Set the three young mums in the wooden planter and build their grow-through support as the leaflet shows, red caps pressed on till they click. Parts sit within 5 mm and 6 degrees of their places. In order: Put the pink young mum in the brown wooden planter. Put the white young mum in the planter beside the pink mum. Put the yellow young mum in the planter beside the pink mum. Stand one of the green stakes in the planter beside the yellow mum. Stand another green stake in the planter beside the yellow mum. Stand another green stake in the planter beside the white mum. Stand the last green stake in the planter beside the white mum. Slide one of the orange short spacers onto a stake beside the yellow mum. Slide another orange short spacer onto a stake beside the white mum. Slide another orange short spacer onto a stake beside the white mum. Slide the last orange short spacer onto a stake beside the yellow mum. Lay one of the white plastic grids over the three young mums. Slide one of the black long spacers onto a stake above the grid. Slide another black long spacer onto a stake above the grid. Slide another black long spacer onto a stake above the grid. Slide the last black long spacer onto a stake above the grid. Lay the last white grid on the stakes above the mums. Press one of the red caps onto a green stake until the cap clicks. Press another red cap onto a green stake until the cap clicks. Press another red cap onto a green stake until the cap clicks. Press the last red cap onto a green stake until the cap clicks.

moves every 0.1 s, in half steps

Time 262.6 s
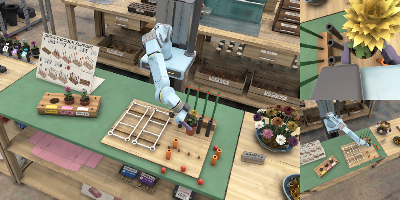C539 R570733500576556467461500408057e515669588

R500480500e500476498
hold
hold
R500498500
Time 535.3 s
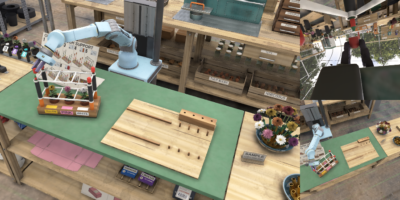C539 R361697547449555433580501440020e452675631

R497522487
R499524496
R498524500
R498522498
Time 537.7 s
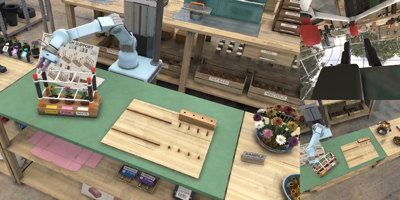C539 R366695554449554433580500440031e458667637

R525422543
R515414534
R513422525
R517434522
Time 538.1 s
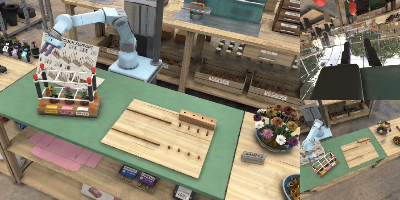C539 R371678562449554433580500440031e463659644

R517454514
R510474509
R503488503
hold
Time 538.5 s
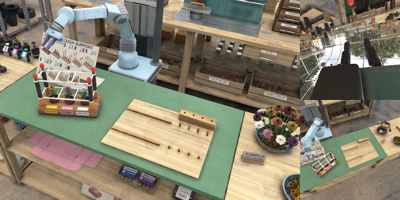C539 R373671564449554433580500440031e464657646

hold
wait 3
R500502498
hold
R502500498
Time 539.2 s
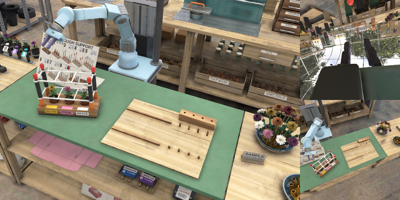C539 R373671564449554433580500440031e464657646

hold
hold
hold
hold
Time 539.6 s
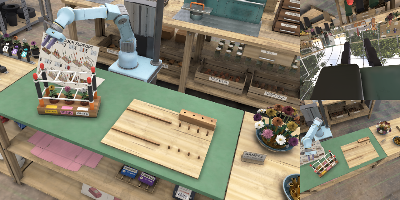C539 R373671564449554433580500440031e464657646

hold
hold
hold
hold
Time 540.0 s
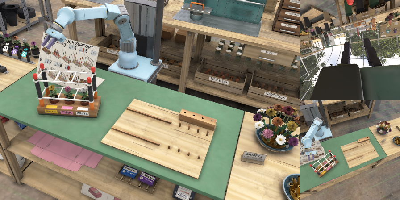C539 R374671564449554433580500440031e464657646

done
